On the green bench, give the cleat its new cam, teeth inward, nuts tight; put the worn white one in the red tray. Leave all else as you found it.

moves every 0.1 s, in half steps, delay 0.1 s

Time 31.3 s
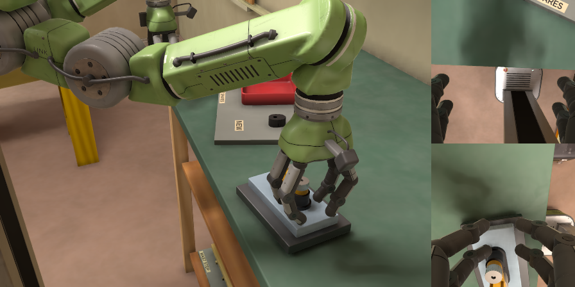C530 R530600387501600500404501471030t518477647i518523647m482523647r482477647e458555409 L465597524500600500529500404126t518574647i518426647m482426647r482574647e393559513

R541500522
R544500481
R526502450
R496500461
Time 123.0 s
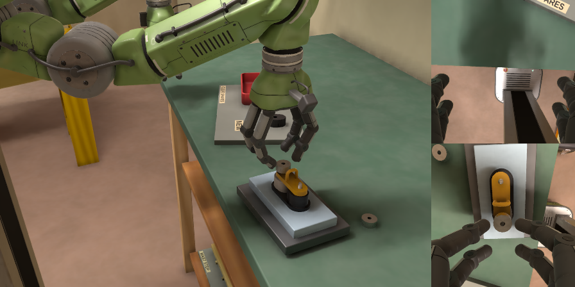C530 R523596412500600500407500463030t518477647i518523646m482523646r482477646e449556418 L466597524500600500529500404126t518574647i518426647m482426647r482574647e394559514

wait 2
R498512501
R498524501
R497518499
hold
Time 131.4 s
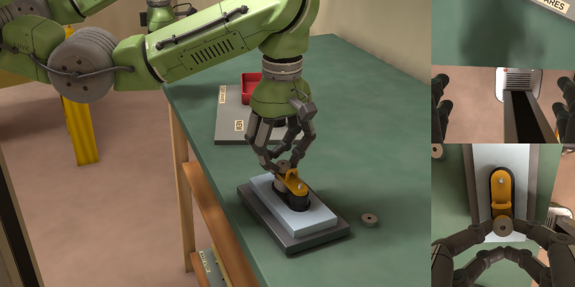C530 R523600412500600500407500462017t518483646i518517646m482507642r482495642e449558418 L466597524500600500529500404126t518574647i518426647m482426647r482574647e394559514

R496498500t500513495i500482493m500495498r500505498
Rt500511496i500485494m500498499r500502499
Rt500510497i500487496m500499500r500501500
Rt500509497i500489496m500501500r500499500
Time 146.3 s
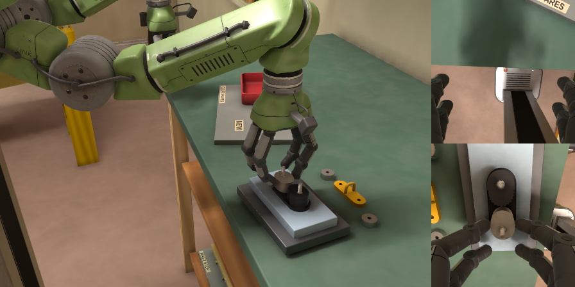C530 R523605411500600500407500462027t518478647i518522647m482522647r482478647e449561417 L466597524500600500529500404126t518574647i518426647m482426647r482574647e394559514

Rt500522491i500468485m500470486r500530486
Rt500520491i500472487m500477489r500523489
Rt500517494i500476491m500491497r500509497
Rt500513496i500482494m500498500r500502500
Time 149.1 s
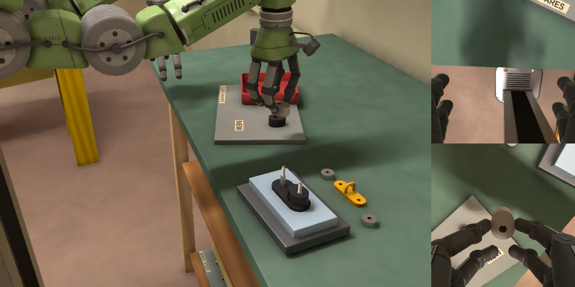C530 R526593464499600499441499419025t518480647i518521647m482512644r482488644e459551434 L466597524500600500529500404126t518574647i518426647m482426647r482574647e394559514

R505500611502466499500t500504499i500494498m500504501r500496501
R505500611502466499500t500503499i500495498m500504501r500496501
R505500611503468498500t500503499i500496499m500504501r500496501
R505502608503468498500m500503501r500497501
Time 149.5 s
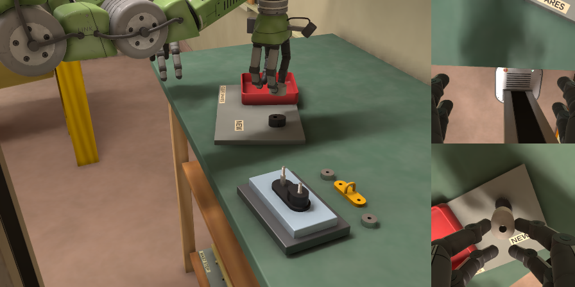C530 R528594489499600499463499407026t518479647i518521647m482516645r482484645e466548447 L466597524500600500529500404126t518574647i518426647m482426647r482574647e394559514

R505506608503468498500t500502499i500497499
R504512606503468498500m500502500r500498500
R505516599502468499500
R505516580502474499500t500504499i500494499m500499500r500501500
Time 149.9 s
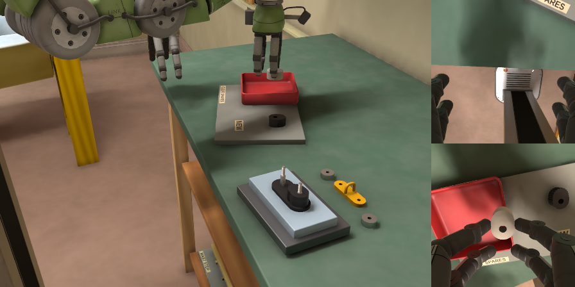C530 R529597512499600499487499401026t518479647i518521647m482518646r482482646e472543462 L466597524500600500529500404126t518574647i518426647m482426647r482574647e393559514

R503512556503482498500t500507498i500490497m500494498r500506498
R502506527t500510497i500486496m500489497r500511497
R500500504m500492497r500509497
Rt500508498i500489497m500497499r500503499
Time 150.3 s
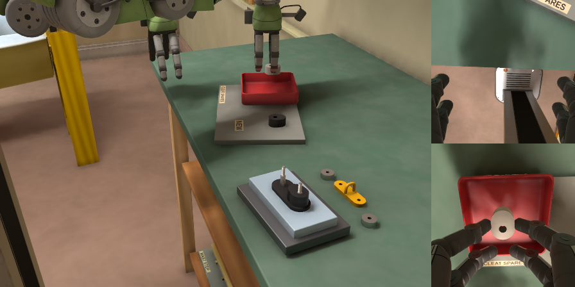C530 R529599521499600500495499400024t518480647i518520647m482511644r482489644e474541467 L466598524500600500529500404126t518574647i518426647m482426647r482574647e393559514

R499498494502500499500t500506498i500492498m500503501r500497501
Rt500505499i500494498m500505502r500494502
R498504497t500503499i500495499m500506502r500494502
R493520492i500496499m500505502r500495502
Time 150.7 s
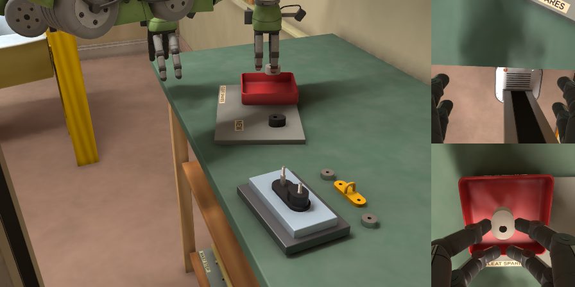C530 R529599520500600500495500400025t518480647i518521647m482513645r482486645e474542466 L466597524500600500529500404126t518574647i518426647m482426647r482574647e393559514

R485538486t500503499m500504501r500496501
R487546489i500496499m500503501
R494546494t500502499
R498538497i500497499r500499500
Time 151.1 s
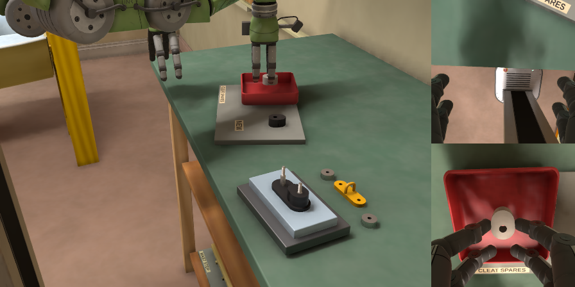C530 R527608519500600500495500400026t518479647i518521647m482517646r482483646e472547465 L466597524500600500529500404126t518574647i518426647m482426647r482574647e393559513

R499526498m500501500
R499512498t500504499i500495499m500499500r500501500
R498504497501500497500t500506499i500492498m500496499r500504499
Rt500508498i500489497m500493498r500507498
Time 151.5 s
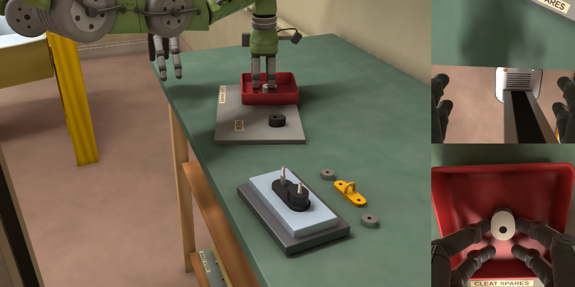C530 R527612519500600500495500400026t518479646i518521647m482518646r482483646e472549464 L466597524500600500529500404126t518574647i518426647m482426647r482574647e393559514

Rt500507498
Rt500505498i500493498m500498499r500502499
Rt500501500i500498500m500502501r500498501
Rt500499500i500501500m500504501r500496501
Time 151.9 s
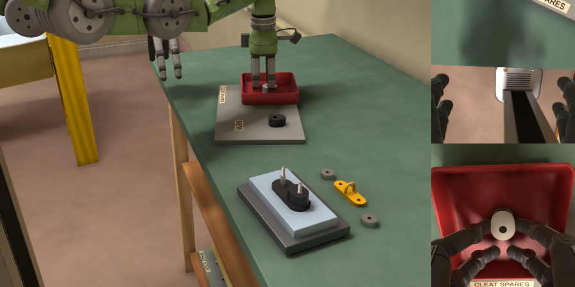C530 R527612519501600501495501400025t518480647i518521647m482512644r482488644e471549464 L466597524500600500529500404126t518574647i518426647m482426647r482574647e394559514

Rt500498500i500502500m500505501r500495501
Rt500498500i500502500m500505501r500495501
Rt500497500i500503500m500505500r500495500
Rt500496500i500504500m500505500r500495500
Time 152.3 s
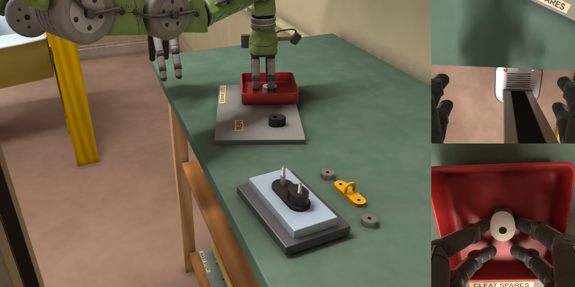C530 R527612519501600500495501400030t518477647i518523647m482518646r482482645e471549464 L466598524500600500529500404126t518574647i518426647m482426647r482574647e394559514

Rt500497500i500503500m500506501r500494501
Rt500499500i500501500m500505501r500495501
Rm500504501r500496501
hold
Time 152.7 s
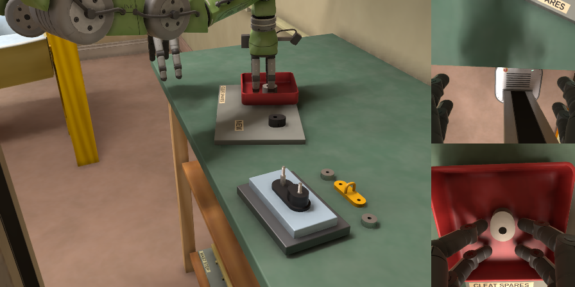C530 R527612519501600501495501400035t518475647i518526647m482524647r482476646e471549464 L466597524500600500529500404126t518574647i518426647m482426647r482574647e393559514

hold
Rm500501500r500499500
hold
hold
R498498497
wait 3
R499478498
R499458494
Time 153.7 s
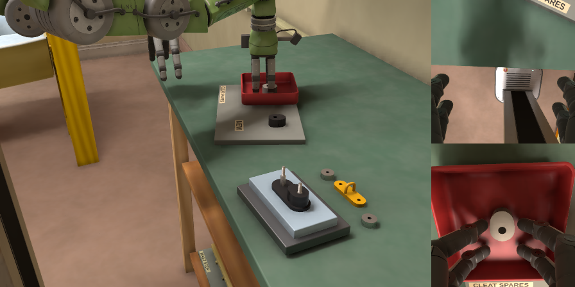C530 R527612518501600500495500400035t518475647i518526647m482525647r482475646e471549464 L466597524500600500529500404126t518574647i518426647m482426647r482574647e393559514

R498454480
R497464463
R497480432498498501500
R499496403498496501500
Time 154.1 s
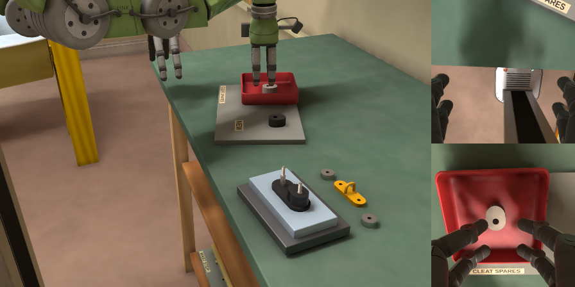C530 R527603513501600501495501400035t518475647i518525647m482525647r482475646e469549459 L466598524500600500529500404126t518574647i518426647m482426647r482574647e393559514

R497502388
R496502386
R497504395498498501500
R498504406498496501500
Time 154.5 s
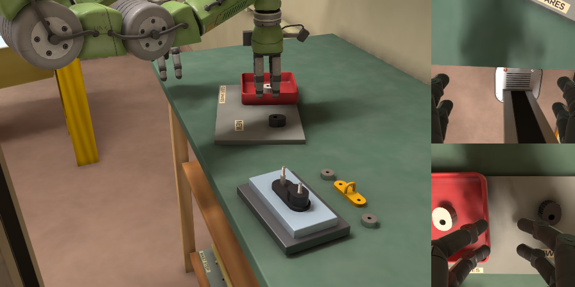C530 R527603489501600501497501400035t518475647i518525647m482525647r482475646e463555444 L466597524500600500529500404126t518574647i518426647m482426647r482574647e394559513

R498502429
R498502453
R497502476
hold
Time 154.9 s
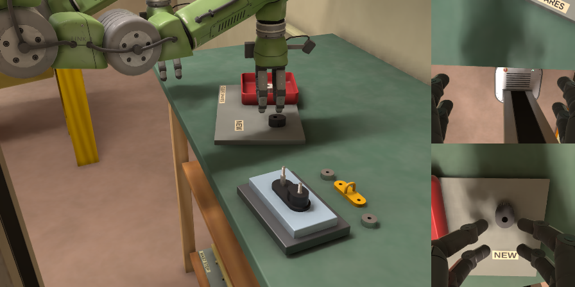C530 R527604476501600501498501400035t518475647i518525647m482525647r482475646e460556439 L466597524500600500529500404126t518574647i518426647m482426647r482574647e394559514

hold
hold
hold
hold
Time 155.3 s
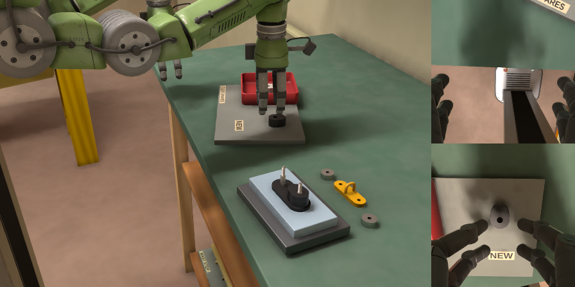C530 R527604476501600500499500400035t518475647i518525647m482525647r482475646e460556439 L466597524500600500529500404126t518574647i518426647m482426647r482574647e394559514

hold
R498498501
hold
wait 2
R497512502
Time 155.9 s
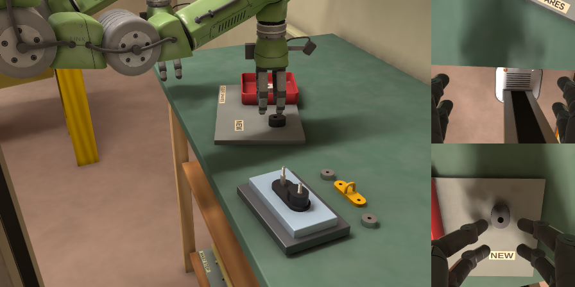C530 R527604476501600500498500400035t518475647i518525647m482525647r482475646e460556439 L466597524500600500529500404126t518574647i518426647m482426647r482574647e394559514

R494526506500498500500
R496532505
R498530501
R499524498
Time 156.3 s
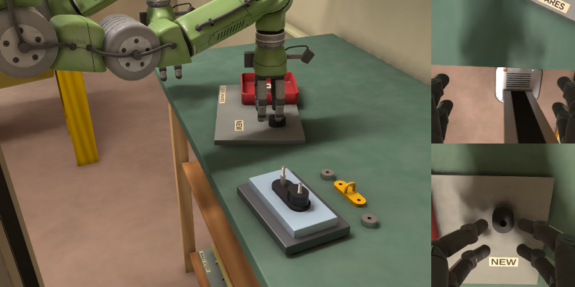C530 R526611477500600500499500400035t518475647i518525647m482525647r482475646e460559439 L466597524500600500529500404126t518574647i518426647m482426647r482574647e394559514

R497518499
R496510498
hold
hold
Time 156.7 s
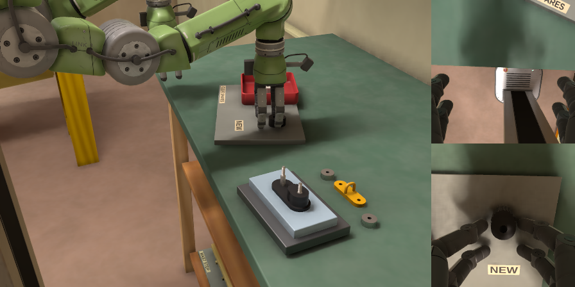C530 R526613477500600500499500400035t518475647i518525647m482525647r482475646e459560439 L466597524500600500529500404126t518574647i518426647m482426647r482574647e394559514

R499498498501500502500
hold
hold
Rt500503500i500496500m500497500r500502500
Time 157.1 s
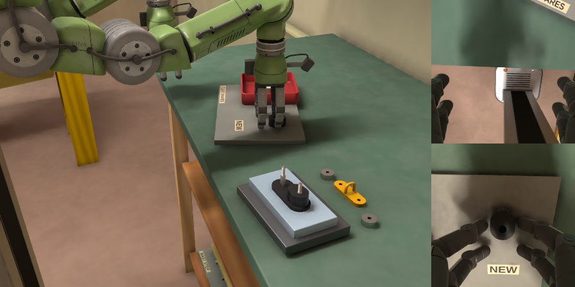C530 R526613477500600500499500400035t518475647i518525647m482525647r482475646e460560439 L466597524500600500529500404126t518574647i518426647m482426647r482574647e394559514

Rt500505500i500494500m500495500r500504500
Rt500505500r500504500
Rt500501500i500498499m500499500r500501500
Rt500510497i500485495m500487496r500513496
Rt500518492i500474488m500476489r500524490
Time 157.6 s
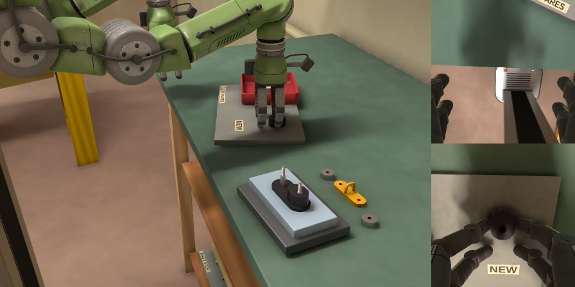C530 R526613477500600500499500400027t518478647i518521647m482521647r482478646e460560439 L466597524500600500529500404126t518574647i518426647m482426647r482574647e394559514

Rt500520492i500473488m500475489r500525489
Rt500518493i500476490m500486494r500514494
Rt500513495i500481493m500498500r500502500
Rt500510497i500486496m500502502r500498502
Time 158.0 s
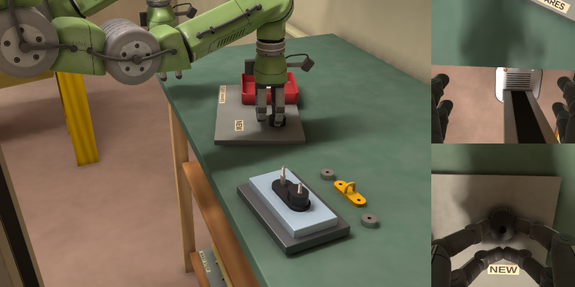C530 R526613477500600500499500400023t518480646i518519646m482506641r482493641e460560439 L466597524500600500529500404126t518574647i518426647m482426647r482574647e394559514

Rt500508498i500489497m500505503r500495503
R497496499t500505499i500493498m500507503r500493503
R497484499t500504499i500494499m500508503r500492503
R497472499t500504499i500495499m500507502r500493502
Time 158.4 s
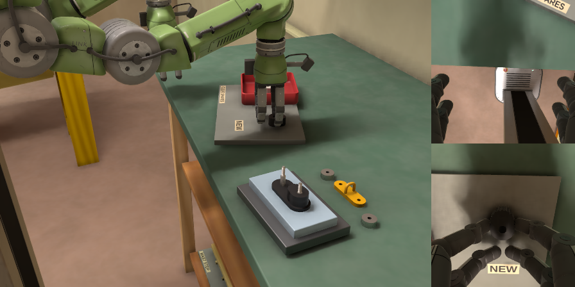C530 R526611477500600500499500400025t518479647i518521647m482513645r482486645e460559439 L466597524500600500529500404126t518574647i518426647m482426647r482574647e394559514

R499464498t500504499i500496499
R497464499t500503499m500503501r500497501
R499466498i500496499m500503501r500497501
R500470500
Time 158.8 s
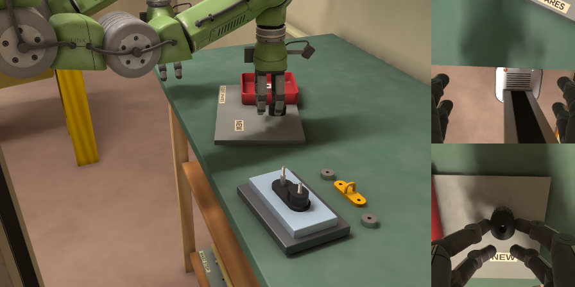C530 R526604477500600500499500400026t518479647i518521647m482517646r482482646e460556439 L466597524500600500529500404126t518574647i518426647m482426647r482574647e394559514

R500480500
Ri500495499m500499500r500500499
Rt500504499i500494498m500498499r500502499
Rt500505499i500493498m500497499r500503499
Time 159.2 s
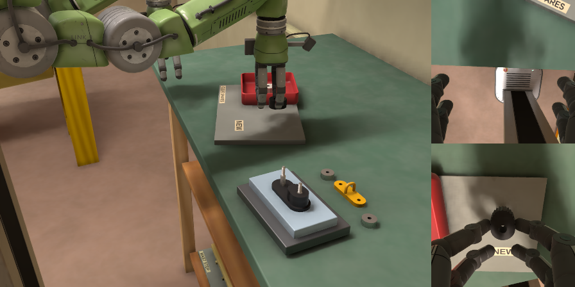C530 R526602477500600500499500400026t518479647i518521647m482517646r482482646e461555439 L466597524500600500529500404126t518574647i518426647m482426647r482574647e394559514

R496496498500502500500i500492498
R497480495500510500500
R496462486499520498500i500494498
R496460461500528500500t500504498m500501500r500499500
